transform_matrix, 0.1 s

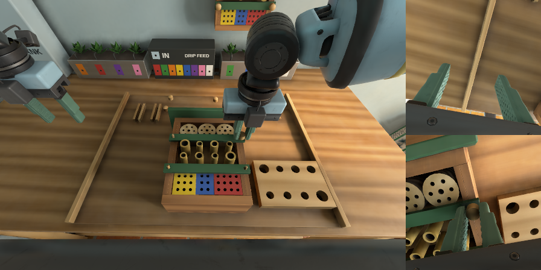R 442 -97 116, 0 0 -100, -1 -100 0, 17. L 455 319 165, 1 -1 -100, -1 -100 1, 61. Base. Head 0 53. Camera 197 0 436, 60 0 -80, 0 -100 0
right matrix: 1.000 -0.013 -0.001 0.442 -0.013 -1.000 0.001 -0.097 -0.001 -0.001 -1.000 0.116; gripper: 0.017
left matrix: 1.000 -0.011 0.006 0.455 -0.011 -1.000 -0.007 0.319 0.006 0.007 -1.000 0.165; gripper: 0.061
base: 0.000 0.000 0.000
head: 0.000 0.924

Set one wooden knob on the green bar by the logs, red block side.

right matrix: 1.000 -0.013 -0.002 0.442 -0.013 -1.000 0.001 -0.097 -0.002 -0.001 -1.000 0.116; gripper: 0.030
